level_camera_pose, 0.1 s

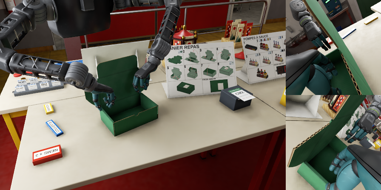R -186 544 819, 1 100 -3, 75 1 67, 30, tips 15 25 124, 23 70 125, 6 69 125, -10 40 66. L -20 533 952, -5 100 -5, 76 7 65, 30, tips 15 -24 125, 24 -69 125, 6 -69 125, -10 -40 66. Base. Camera 1474, -1 51 86, 100 3 0
R454636455501600497575501567030t500500500i500500500m500500500r500500500 L495633488495600495576507565030t500500500i500500500m500500500r500500500 B500500500

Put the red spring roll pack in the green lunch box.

R453635454501600497578501562031t500496500i500503500m500503500r500500499 L498632489495600495576507564030t500499500i500499500r500500501
